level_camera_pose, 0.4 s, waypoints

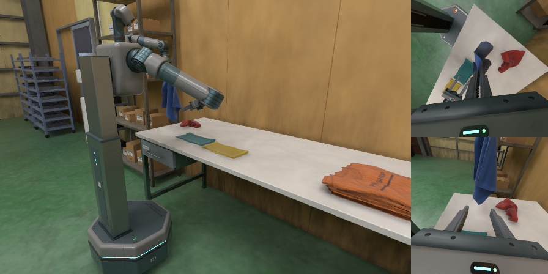R -138 341 1801, -63 42 65, 73 3 68, 64. L -288 130 1963, 14 98 -14, 4 14 99, 5. Base. Camera 1356, 0 30 96, 100 1 0
R465585700437542565573503568064 L428533741514598486504514599005 B500500500

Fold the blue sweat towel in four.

L428533741514598486504514599000
